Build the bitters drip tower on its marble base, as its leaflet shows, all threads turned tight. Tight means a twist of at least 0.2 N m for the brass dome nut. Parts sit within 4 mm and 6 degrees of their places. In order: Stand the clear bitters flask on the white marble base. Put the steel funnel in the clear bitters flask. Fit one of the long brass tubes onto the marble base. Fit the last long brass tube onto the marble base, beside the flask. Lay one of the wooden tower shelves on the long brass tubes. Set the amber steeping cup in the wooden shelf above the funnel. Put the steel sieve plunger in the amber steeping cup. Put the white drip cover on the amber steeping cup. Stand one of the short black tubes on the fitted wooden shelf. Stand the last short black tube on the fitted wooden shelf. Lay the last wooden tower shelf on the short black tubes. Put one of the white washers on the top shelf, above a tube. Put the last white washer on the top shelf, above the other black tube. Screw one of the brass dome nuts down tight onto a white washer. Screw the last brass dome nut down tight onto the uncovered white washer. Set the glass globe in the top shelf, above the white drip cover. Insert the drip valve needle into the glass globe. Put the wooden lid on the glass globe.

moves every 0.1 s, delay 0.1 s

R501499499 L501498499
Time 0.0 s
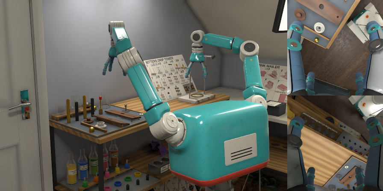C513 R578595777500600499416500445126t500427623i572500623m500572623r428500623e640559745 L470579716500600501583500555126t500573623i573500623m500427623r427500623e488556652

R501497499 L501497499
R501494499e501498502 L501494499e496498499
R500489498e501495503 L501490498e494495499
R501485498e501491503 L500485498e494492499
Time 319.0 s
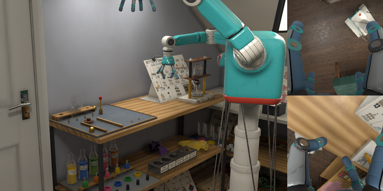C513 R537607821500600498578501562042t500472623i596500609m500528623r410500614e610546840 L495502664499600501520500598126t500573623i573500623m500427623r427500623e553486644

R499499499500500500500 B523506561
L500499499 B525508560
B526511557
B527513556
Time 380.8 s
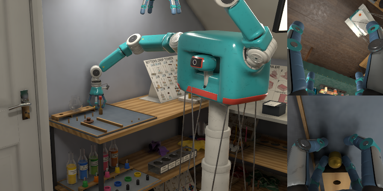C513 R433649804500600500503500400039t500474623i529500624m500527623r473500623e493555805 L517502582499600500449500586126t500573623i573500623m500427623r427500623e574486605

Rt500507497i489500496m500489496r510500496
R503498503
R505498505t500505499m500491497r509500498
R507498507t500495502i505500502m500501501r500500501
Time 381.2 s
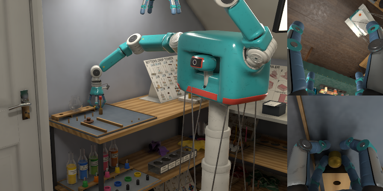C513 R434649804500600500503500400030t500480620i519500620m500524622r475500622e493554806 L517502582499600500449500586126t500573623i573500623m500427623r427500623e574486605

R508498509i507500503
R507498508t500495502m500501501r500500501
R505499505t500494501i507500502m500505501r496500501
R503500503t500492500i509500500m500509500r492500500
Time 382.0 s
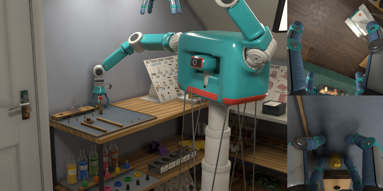C513 R437649808500600500503500400052t500468623i532500623m500534623r467500623e496553808 L517502582499600500449500586126t500573623i573500623m500427623r427500623e574486605

R500499500
R497499496
R493499492
R492499491
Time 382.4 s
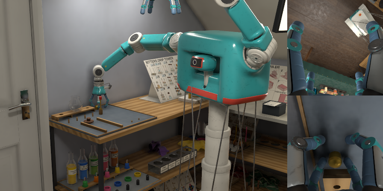C513 R436649807500600500503500400051t500468623i532500623m500533623r467500623e495553808 L517502582499600500449500586126t500573623i573500623m500427623r427500623e574486605

R493499491
R496498495
hold
hold
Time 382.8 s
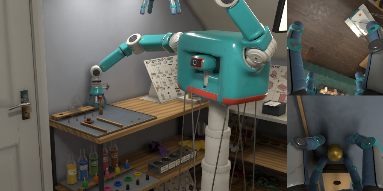C513 R433649804500600500503500400051t500468623i532500623m500533623r467500623e493555806 L516502582499600500449500586126t500573623i573500623m500427623r427500623e574486605

hold
R500500499t500504500i496500500m500496500r504500500
R499500498499499501500t500505500i495500500m500495500
Ri495500500r504500500
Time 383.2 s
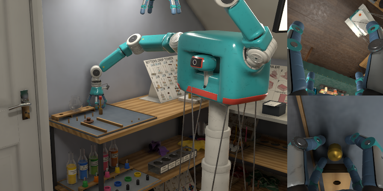C513 R433649803500600500503500400048t500469623i531500623m500531623r469500623e493555806 L517502582499600500449500586126t500573623i573500623m500427623r427500623e574486605

R500499500500500500500t500505500i495500500m500495500r505500500
Rt500505500i495500500m500495500
Rt500505500i495500500m500495500r504500500
Rt500505500i495500500m500495500r504500500
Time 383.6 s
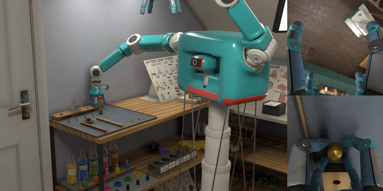C513 R433649803500600499503499400036t500476623i525500623m500526623r474500623e493555805 L517502582499600500449500586126t500573623i573500623m500427623r427500623e574486605

Rt500505500i495500500m500495500r504500500
Rt500505500i495500500m500495500r504500500
Rt500505500i495500500m500495500r505500500
Rt500505500i495500500m500495500r505500500
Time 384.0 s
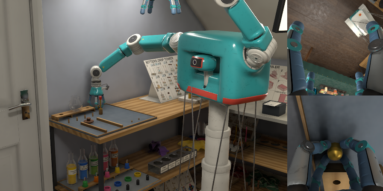C513 R433649803500600499503499400025t500481623i520500623m500520623r478500623e493555805 L517502582499600500449500586126t500573623i573500623m500427623r427500623e574486605

Rt500499500i495500500m500495500r505500500
Ri499500500m500499500r505500500
Rm500500499r503500500
Rt500507497i492500496m500492496r506500497
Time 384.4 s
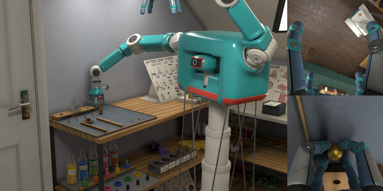C513 R433649803500600499503499400024t500481623i518500624m500518624r482500624e493555805 L517502582499600500449500586126t500573623i573500623m500427623r427500623e574486605

Rt500511496i486500493m500487494r511500494
Ri486500493m500486494r511500494
hold
Ri487500494
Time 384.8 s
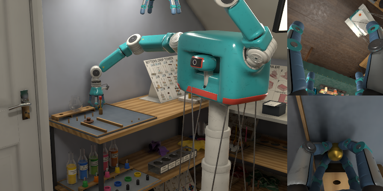C513 R433649803500600499503499400020t500484623i517500623m500517623r483500623e493555805 L517502582499600500449500586126t500573623i573500623m500427623r427500623e574486605

hold
hold
R501493500
R501486500
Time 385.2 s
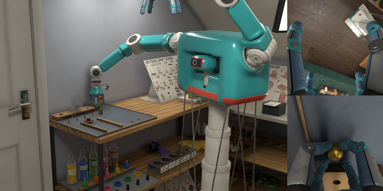C513 R433649803500600499503499400020t500484623i517500623m500517623r483500623e493555805 L516502582499600500449500586126t500573623i573500623m500427623r427500623e574486605

R500474499
R500463498
R500454494t500510495i486500493m500486493r512500494
R500450490t500511494i484500492m500484492r514500493
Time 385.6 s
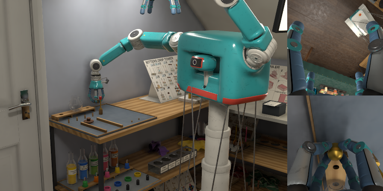C513 R433637802500600500503500400020t500484623i517500623m500517623r483500623e495548808 L516502582499600500449500586126t500573623i573500623m500427623r427500623e574486605

R500449488t500512494i482500491m500482491r515500492
R501450488
R501449488
R500449489
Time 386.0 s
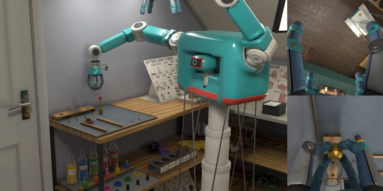C513 R433616797500600499503499400019t500484623i516500623m500517623r483500622e499537810 L516502582499600500449500586126t500573623i573500623m500427623r427500623e574486605

R500449489
R500450488
R500449488
R501449489
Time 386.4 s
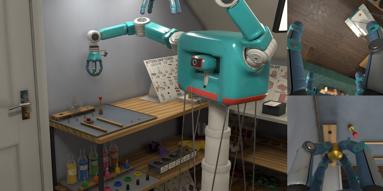C513 R432594792500600499503499400019t500484623i516500623m500517623r483500622e501530811 L517502582499600500449500586126t500573623i573500623m500427623r427500623e574486605

R501449488
R500451488
R500455489
R501460491
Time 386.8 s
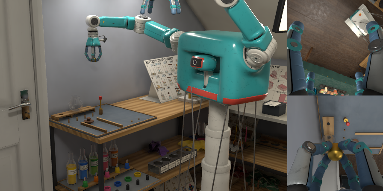C513 R432573787500600499503499400019t500484623i516500623m500517623r483500622e501527810 L517502582499600500449500586126t500573623i573500623m500427623r427500623e574486605

R501471494t500512494i483501491m499482491r514501493
R501482496
R501491499
hold
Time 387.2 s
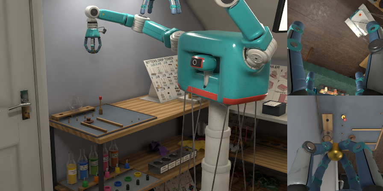C513 R432562784500600499503499400019t500484623i516500623m500517623r483500622e499526807 L517502582499600500449500586126t500573623i573500623m500427623r427500623e574486605

hold
hold
R500499501 B499501498
Ri483501492m499482491r514501493 B497501491
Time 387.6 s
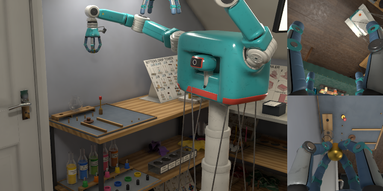C513 R432562784500600499503499400019t500484623i516500623m500517623r483500622e499526807 L516502582499600500449500586126t500573623i573500623m500427623r427500623e574486605

Ri483501492m499482491r514501493 B495501481
Ri483501491m499482491r514501493 B492500472
R503498502i483501491m499482491r514501493 L502498503e497501505 B489499464
Ri483501491m499482491r514501493 L501498502 B486498456
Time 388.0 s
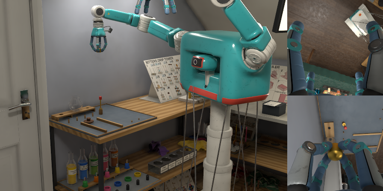C513 R441562796500600499496499400019t500484623i516500623m500517623r483500622e507526813 L512502588499600500455499589126t500573623i573500623m500427623r427500623e572486607

R501499501i483501491m499482491r514501493 B484497446
R501498501i483501491m499482491r514501493 L500499501 B482496436
R502498501i483502491m499482491r514502493 B480494428
R502498501i483502492m499482491r514502494 B479493419
